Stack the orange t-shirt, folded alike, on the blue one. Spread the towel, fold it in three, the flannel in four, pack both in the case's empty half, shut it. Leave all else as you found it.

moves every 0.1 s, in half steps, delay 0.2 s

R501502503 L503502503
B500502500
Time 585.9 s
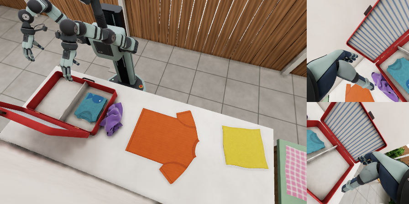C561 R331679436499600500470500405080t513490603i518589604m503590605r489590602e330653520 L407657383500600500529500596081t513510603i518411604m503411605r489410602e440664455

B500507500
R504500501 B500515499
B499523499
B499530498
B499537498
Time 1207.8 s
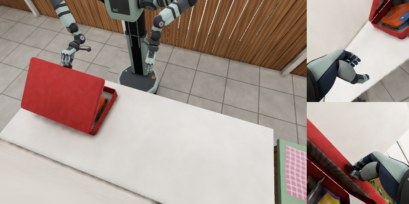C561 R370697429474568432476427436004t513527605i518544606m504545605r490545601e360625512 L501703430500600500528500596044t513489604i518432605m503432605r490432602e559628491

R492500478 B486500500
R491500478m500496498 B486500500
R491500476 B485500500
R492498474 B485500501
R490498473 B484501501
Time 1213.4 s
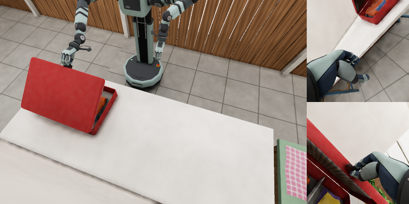C561 R371697430474568431476427436004t512527605i517544606m504545605r490545602e388659546 L516729477500600500527500596044t513489604i518432605m503432605r490432602e574653538

Re504520506 L499540504e498540499
Re504522506 L501542503e498542499
Re504524506 L501544503e498542499
Re504524506 L501544503e498542499
R501498504500500500500e507524504 L499542502e498540499
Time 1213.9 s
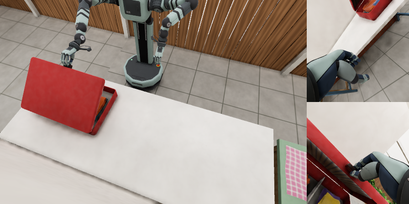C561 R370697430474568431476427436004t512527605i517544606m504545605r490545602e388665548 L516741477500600500527500596044t513489604i518432605m503432605r490432602e574665538

Re507526504 L499542502e498542499
R501500504e507528504 L499542504e498542499
Re507528504 L501538504e500538500
Re508528503 L501536503e499536502
Re509528503 L501534503e499538502
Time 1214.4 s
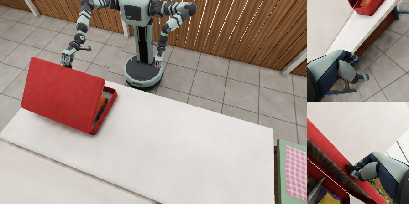C561 R370697430474568431476427437004t512527605i517544606m504545605r490545602e389672549 L516751477500600500527500596044t513489604i518432605m503432605r490432602e574675538

Re510528501 L499530502e497534501
R501500504e508522501 L499526502e498528499
Rt506532483r499498499e506518500 L499524502e498522499
Re506516500 L499520502e498518499
L501518503e498514499
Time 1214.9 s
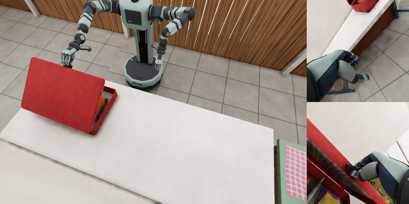C561 R371697430474568431476427437004t512527605i517544606m504545605r490545602e391678550 L516759477500600500527500596044t513489604i518432605m503432605r490432602e574684538

Rr500499500 L501514503e498510499
Le500506500
L499504502
hold
hold
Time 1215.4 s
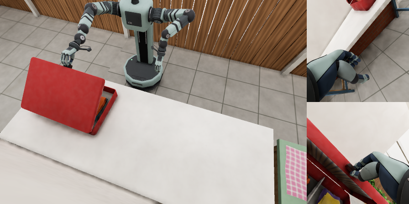C561 R371697430474568431476427437004t512527605i517544606m504545605r489545602e392680550 L516761477500600500527500596044t513489604i518432605m503432605r490432602e574686539

R503508509497500501500
R505518516495500503500
R507530523493500502500
R509536528491500503500
R511542531491500503500
R509542528489500503500
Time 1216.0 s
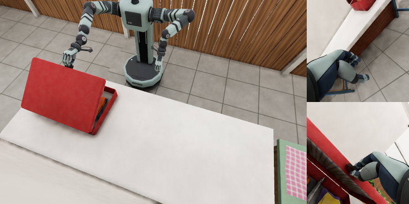C561 R371701432473564428477423440004t513528605i517544606m504545605r489545602e388678553 L516762477500600500527500596044t513489604i518432605m503432605r490432602e574686538

R509542528489500503500
R509544528488500504500
R508544526490500505500
R507544523491500503500
R507544523489500503500
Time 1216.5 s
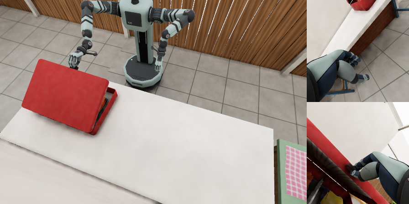C561 R374712438470555422481416449004t513528605i517544606m504545605r489545602e384679554 L516762477500600500527500596044t513489604i518432605m503432605r490432602e574686539

R507546523489500503500
R508548522489500503500
R506546519490500505500
R506548519490500505500
R505548516491502503500
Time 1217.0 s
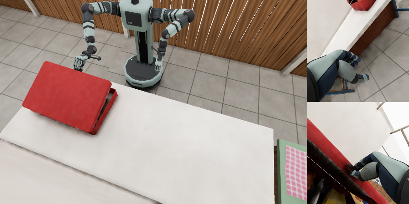C561 R375723443469545416484411458005t513528605i517544606m504545605r489545602e385684551 L516762477500600500527500596044t513489604i518432605m503432605r490432602e574686539

R503544516491502503500t504532484i499484493r501497499
R503536511493500502500
R503528509493500502500
R504520508i497488495
R503512505i496489496
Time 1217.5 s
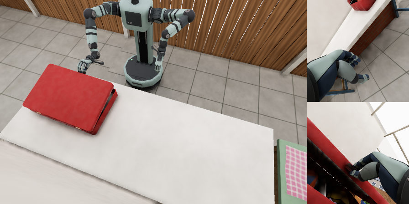C561 R376734446467536413487407466005t513527605i521544606m504545605r489545602e388690547 L516762477500600500527500596044t513489604i518432605m503432605r490432602e574686538

hold
hold
Ri497487495
R501500504
R501506504500500500500
R503512505497500501500
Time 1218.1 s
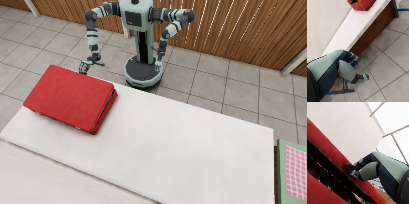C561 R376735446466534412488406468005t514527605i521544606m504545605r489545602e388691546 L516762477500600500527500596044t513489604i518432605m503432605r490432602e574686538

R504518506496500501500
R504522508495500503500
R504526508495498503500
R502526507495500503500
R503526505495500503500
